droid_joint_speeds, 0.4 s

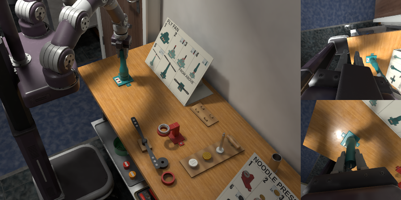R joints -35 58 9 83 0 30 169, 439 81 977, 1 0 -100, 73 -69 0, 29. L joints 32 35 -4 147 1 3 40, 273 320 1059, 0 0 -100, 95 -31 0, 24. Torso joints 879. Base. Camera -108 -1237 2121, 33 61 -72, 88 -48 0

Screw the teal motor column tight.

[0.00, 0.00, 0.00, 0.00, 0.00, 0.00, 0.00, 0.58, 0.00, 0.00, 0.00, 0.00, 0.00, 0.00, 0.00, 0.75, 0.000, 0.000, 0.000, 0.000]
